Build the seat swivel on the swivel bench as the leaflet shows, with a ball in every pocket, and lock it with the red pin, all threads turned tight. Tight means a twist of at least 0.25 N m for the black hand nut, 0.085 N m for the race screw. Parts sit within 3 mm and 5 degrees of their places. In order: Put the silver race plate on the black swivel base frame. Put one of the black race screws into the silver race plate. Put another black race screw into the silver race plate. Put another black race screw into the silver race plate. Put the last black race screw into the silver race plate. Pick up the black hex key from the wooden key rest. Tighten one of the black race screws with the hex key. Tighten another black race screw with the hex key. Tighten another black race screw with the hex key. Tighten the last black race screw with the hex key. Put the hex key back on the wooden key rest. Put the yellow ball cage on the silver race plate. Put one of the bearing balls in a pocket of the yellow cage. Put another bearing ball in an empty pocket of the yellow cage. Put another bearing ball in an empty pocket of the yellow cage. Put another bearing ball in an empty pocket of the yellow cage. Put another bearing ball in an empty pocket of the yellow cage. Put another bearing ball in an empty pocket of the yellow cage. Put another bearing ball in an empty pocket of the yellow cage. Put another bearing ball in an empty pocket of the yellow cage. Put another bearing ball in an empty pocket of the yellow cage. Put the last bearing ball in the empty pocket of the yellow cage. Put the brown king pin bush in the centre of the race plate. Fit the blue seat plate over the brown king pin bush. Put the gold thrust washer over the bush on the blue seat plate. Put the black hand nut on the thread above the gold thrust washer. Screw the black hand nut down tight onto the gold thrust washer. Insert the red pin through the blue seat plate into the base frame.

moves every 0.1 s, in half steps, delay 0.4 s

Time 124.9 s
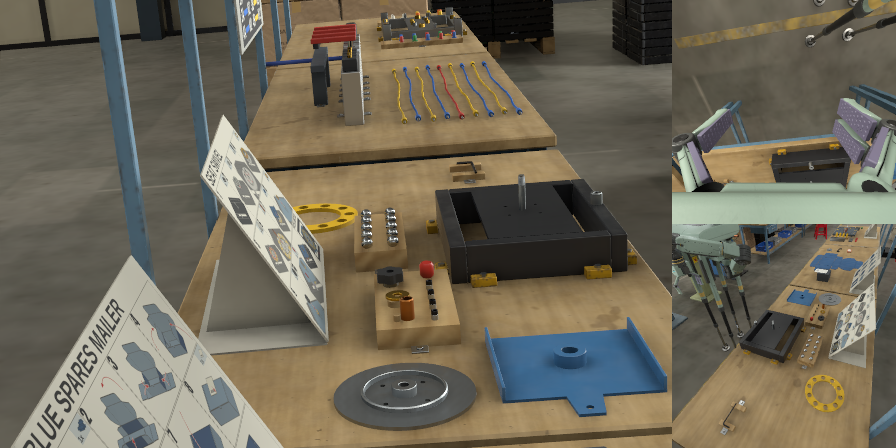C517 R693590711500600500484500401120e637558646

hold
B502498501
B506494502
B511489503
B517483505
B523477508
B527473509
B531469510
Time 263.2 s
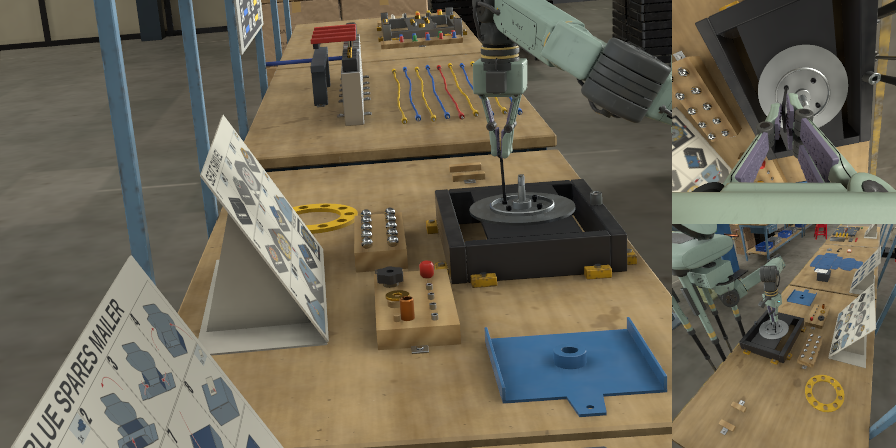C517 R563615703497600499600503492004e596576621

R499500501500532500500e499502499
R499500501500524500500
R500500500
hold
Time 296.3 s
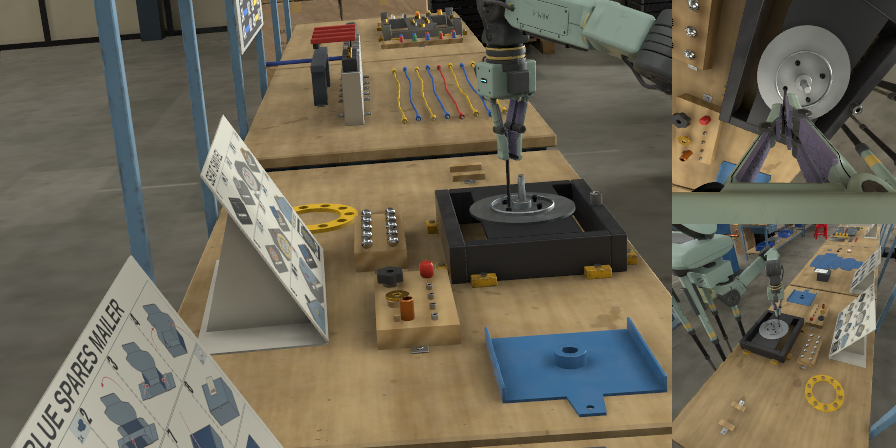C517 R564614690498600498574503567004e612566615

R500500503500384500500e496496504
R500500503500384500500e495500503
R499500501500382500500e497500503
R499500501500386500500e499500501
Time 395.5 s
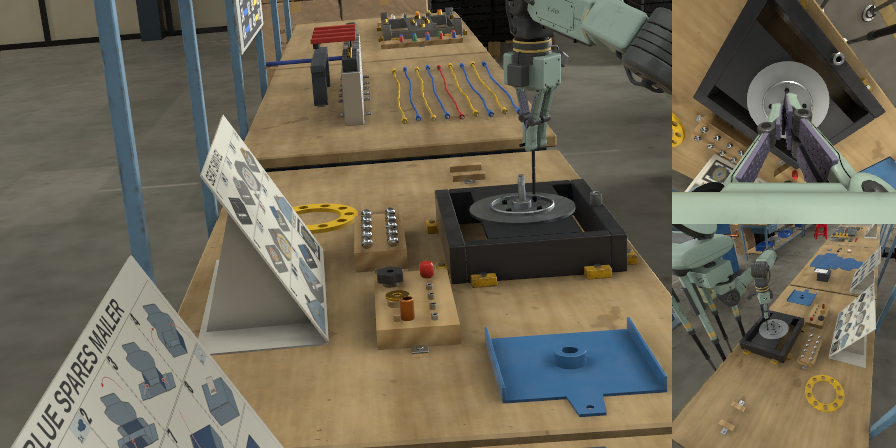C517 R577613703496600504581505442004e609566617

R501500501500384500500e486498509
R500500500500384500500e484500509
R500500500500384500500e488496508
R501500501500384500500e492494509
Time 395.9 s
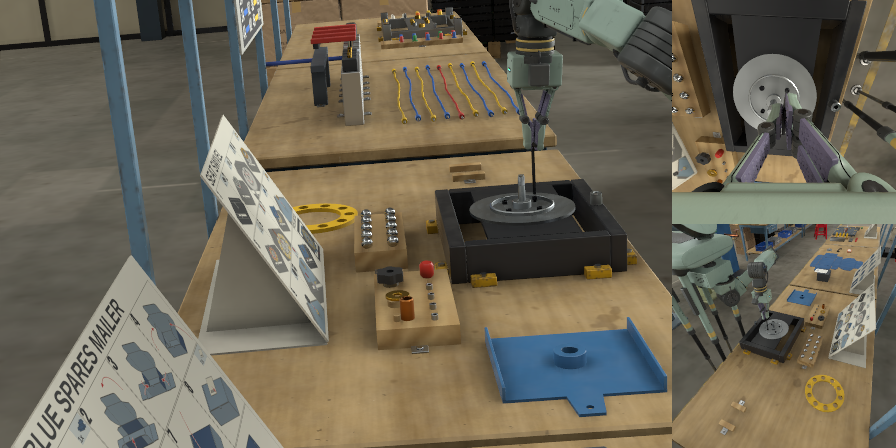C517 R577613703494600500593505536004e607566618

R501500501500384500500e492494509
R500500500500384500500e493496507
R500500500500384500500e493500505
R500500500500384500500e492506503
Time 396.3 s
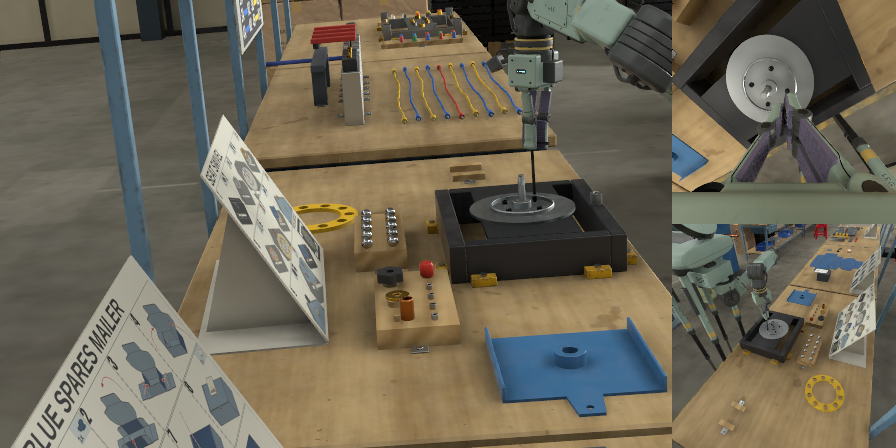C517 R577613703496600496543505590004e605565620

R499498501500386500500e492508500
R499500501500386500500e507490501
R500500500500384500500e514486499
R500500500500390500500e524478500
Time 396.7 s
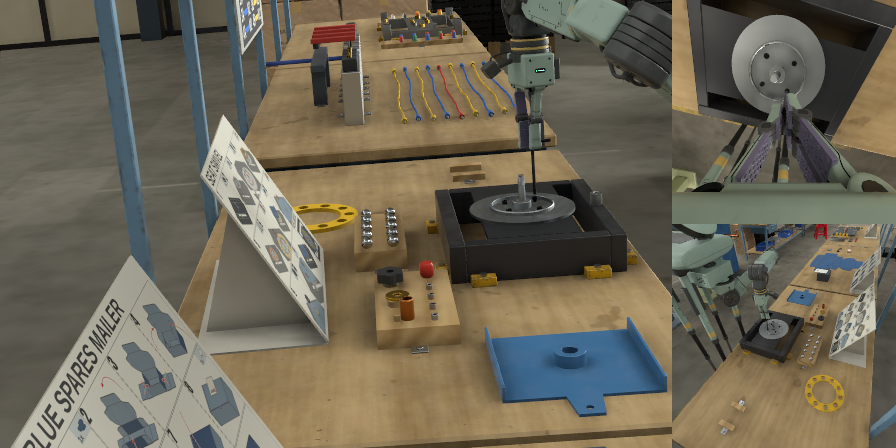C517 R577613703501600495448505585004e603565621

R500500500500432500500
R500502500500474500500
hold
R500504500
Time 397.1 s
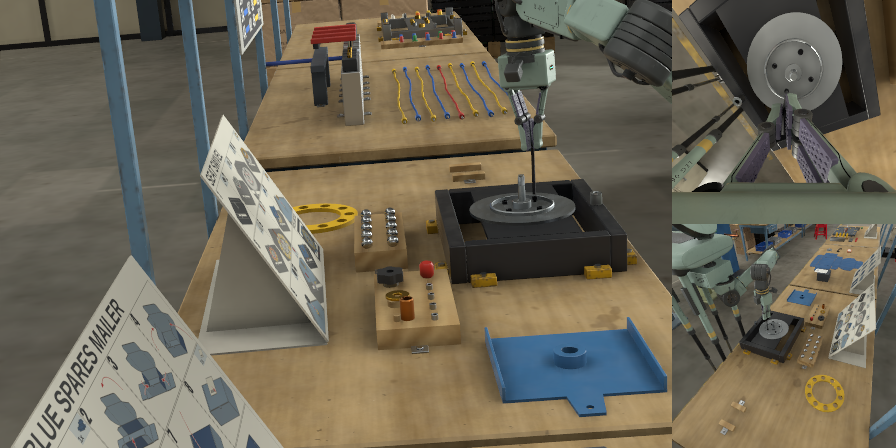C517 R577613704505600497402505518004e606562621

R500506500500500500500
R500508500
hold
R500502500
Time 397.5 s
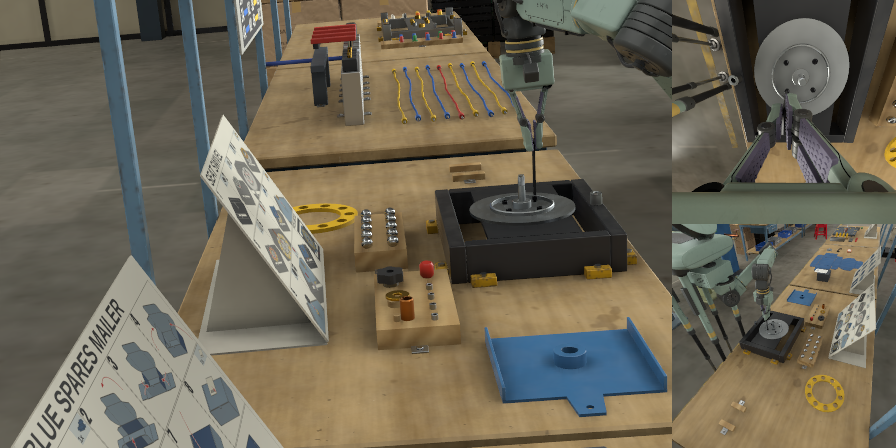C517 R577614704505600498400505506004e607561621

hold
hold
R500500500500548500500
R500500500500598500500e450560496
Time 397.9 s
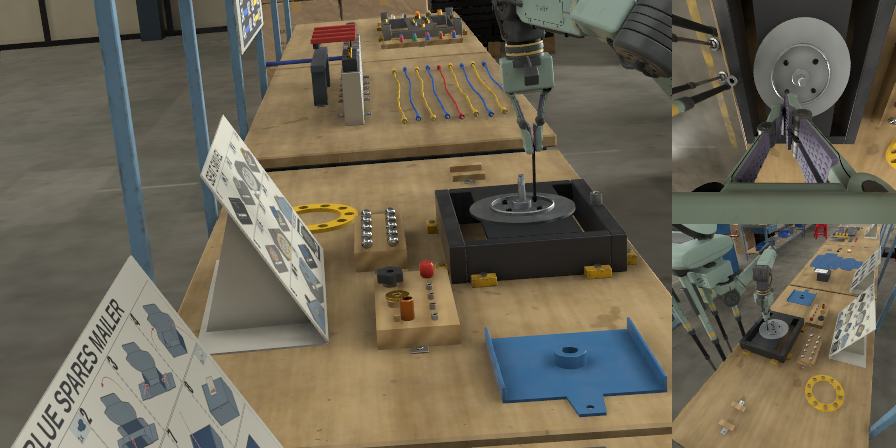C517 R577615704505600498400505506004e607561621

R500500500500618500500
R500500500501616499500e463548502
R500500500501618499500e479532500
R501500499500618500500e493514499
R501500499500618500500e504502496
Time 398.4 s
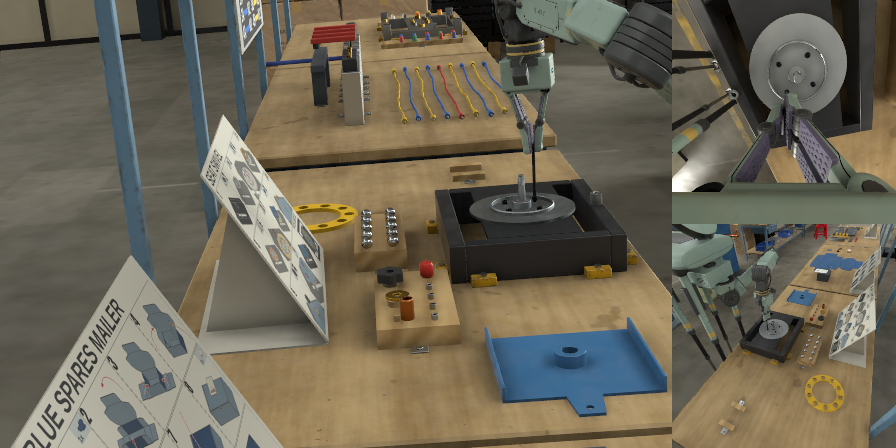C517 R577615704503600495420505559004e599571621

R500500500501616499500e511496494
R500500500500618497500e512496492
R500502500499620499500e504510493
R501500499500618500500e504516490
